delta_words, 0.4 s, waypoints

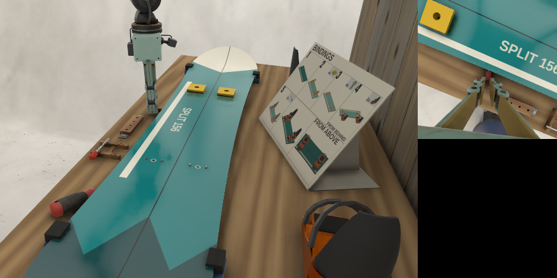R -152 485 1164, 7 100 0, 10 0 -100, 12. Base. Camera 483, 3 46 89, 100 -7 0

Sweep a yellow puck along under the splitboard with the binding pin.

R right 20 down 2 away 31 cw 11 tipright 1 close 12 B500499500
